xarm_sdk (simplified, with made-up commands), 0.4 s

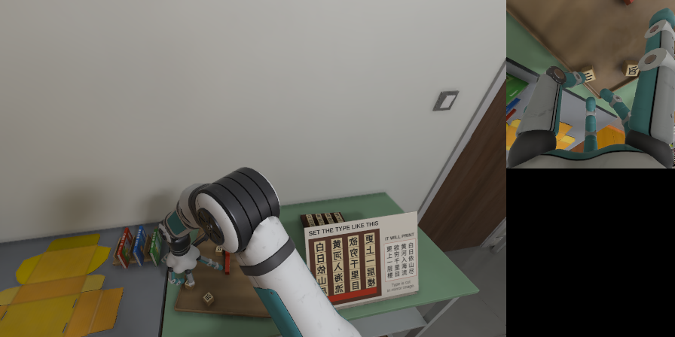R 523 301 88, 1 0 -100, -95 32 -1, 35, tips 0 -26 146, 106 -34 135, 15 20 146, -15 21 146, -105 -34 135. Base. Camera 28 171 876, 80 -16 -58, -20 -98 0
arm.set_servo_cartesian([522.8, 300.7, 88.1, -179.7, 0.2, -108.5])
arm.set_gripper_position(191)
arm.move_thumb(0.0, -26.3, 146.1)
arm.move_index(106.2, -34.5, 135.1)
arm.move_middle(14.6, 20.2, 145.9)
arm.move_ring(-15.2, 21.1, 146.4)
arm.move_little(-105.3, -34.4, 135.3)
base.move(0.0, 0.0, 0.0)

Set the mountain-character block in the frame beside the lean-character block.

arm.set_servo_cartesian([528.4, 305.7, 87.1, -180.2, 0.0, -121.6])
arm.set_gripper_position(208)
arm.move_thumb(0.0, -26.8, 146.1)
arm.move_index(111.8, -36.2, 129.9)
arm.move_middle(16.1, 22.2, 146.5)
arm.move_ring(-15.8, 22.3, 146.5)
arm.move_little(-112.2, -36.3, 130.1)
base.move(0.1, 0.0, 0.0)
